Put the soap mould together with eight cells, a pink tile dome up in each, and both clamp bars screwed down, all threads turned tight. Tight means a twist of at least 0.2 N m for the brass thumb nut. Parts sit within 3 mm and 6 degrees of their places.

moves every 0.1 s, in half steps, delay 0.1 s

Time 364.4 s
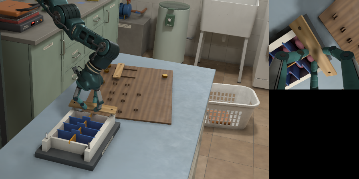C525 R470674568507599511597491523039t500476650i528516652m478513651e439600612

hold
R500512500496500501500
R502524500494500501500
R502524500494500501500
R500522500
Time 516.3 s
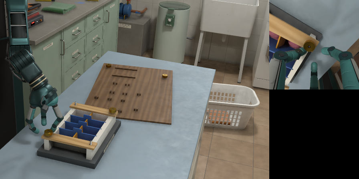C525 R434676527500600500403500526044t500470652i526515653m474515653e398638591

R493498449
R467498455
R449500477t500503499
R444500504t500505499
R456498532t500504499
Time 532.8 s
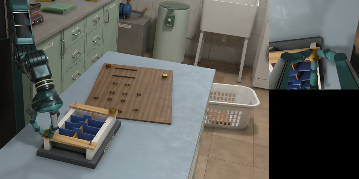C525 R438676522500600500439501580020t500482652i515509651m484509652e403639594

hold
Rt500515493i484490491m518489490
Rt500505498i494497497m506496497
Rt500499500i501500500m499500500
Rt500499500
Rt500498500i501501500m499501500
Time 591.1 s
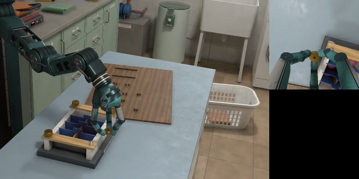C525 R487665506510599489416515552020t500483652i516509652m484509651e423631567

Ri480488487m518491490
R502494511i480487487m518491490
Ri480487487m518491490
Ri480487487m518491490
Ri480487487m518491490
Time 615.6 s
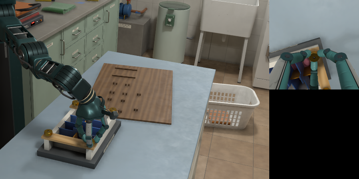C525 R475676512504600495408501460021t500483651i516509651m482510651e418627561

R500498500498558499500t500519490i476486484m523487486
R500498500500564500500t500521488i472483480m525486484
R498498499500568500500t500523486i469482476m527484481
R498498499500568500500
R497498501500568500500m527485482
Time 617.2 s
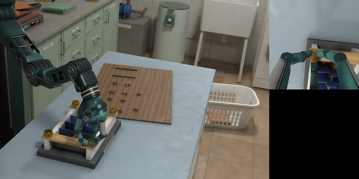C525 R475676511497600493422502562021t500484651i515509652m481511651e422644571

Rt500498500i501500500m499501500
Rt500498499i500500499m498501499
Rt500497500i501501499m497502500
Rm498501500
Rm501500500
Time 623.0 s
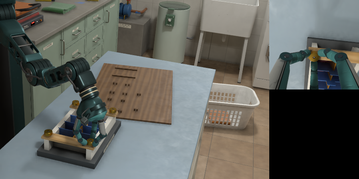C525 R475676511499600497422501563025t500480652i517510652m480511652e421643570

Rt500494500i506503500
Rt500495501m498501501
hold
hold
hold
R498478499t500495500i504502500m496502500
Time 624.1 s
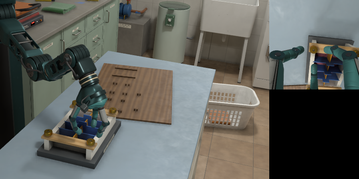C525 R474659511499600496422502563065t500459652i535520652m465520653e423632566

R454398468502498501500
R437412457
R421436446503498499500
R410458441
R401482440503498499500
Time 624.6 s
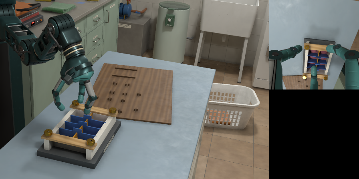C525 R462637502499600497422501562070t500457652i538522652m462522653e418618558

R397494442
R394506447503500499500
R396512454503500499500
R418524465
R443532477501498498500
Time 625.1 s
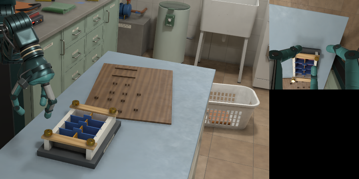C525 R435636488500600500421500561070t500457652i538522652m462522653e401616549

R473526490
hold
R502500501
hold
hold
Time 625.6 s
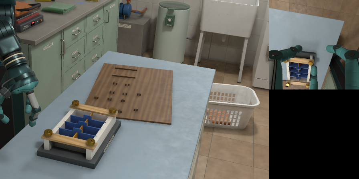C525 R428641485501600500420500561070t500457652i538522652m462522653e396619548

hold
hold
hold
hold
hold
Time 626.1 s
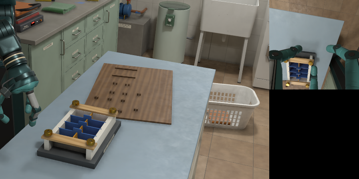C525 R428641485500600500421500561070t500457652i538522652m462522653e396619548

hold
hold
hold
hold
hold
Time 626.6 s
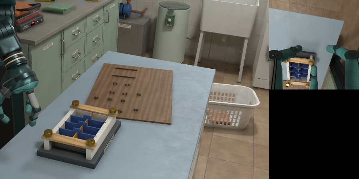C525 R428641485500600500421500561070t500457652i538522652m462522653e396619548

done
